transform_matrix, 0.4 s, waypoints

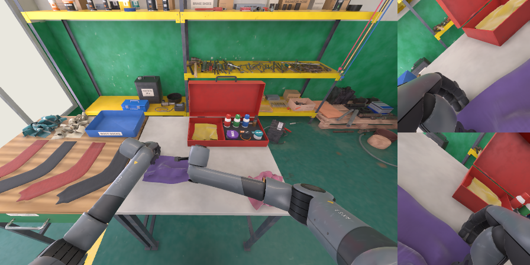R 596 4 838, 2 0 -100, 99 -11 2, 41, tips 16 18 124, 26 76 125, 6 76 125, -13 40 66. L 627 231 838, 3 0 -100, -99 11 -3, 42, tips 17 -18 123, 26 -76 125, 6 -76 125, -13 -40 67. Base. Head 0 42. Camera 133 0 1462, 74 0 -67, 0 -100 0
right matrix: 0.106 0.994 0.019 0.596 0.994 -0.106 0.000 0.004 0.002 0.019 -1.000 0.838; gripper: 0.041; thumb: 0.016 0.018 0.124; index: 0.026 0.076 0.125; middle: 0.006 0.076 0.125; ring: -0.013 0.040 0.066
left matrix: -0.109 -0.994 0.026 0.627 -0.994 0.109 0.002 0.231 -0.005 -0.026 -1.000 0.838; gripper: 0.042; thumb: 0.017 -0.018 0.123; index: 0.026 -0.076 0.125; middle: 0.006 -0.076 0.125; ring: -0.013 -0.040 0.067
base: 0.000 0.000 0.000
head: 0.001 0.734

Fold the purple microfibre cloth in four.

right matrix: 0.104 0.994 0.024 0.596 0.995 -0.104 -0.003 0.004 0.000 0.024 -1.000 0.836; gripper: 0.032; thumb: 0.017 0.023 0.124; index: 0.026 0.071 0.125; middle: 0.006 0.071 0.125; ring: -0.013 0.040 0.067
left matrix: -0.109 -0.994 0.027 0.627 -0.994 0.109 0.001 0.231 -0.004 -0.026 -1.000 0.836; gripper: 0.032; thumb: 0.017 -0.022 0.123; index: 0.026 -0.071 0.125; middle: 0.006 -0.071 0.125
head: -0.001 0.734
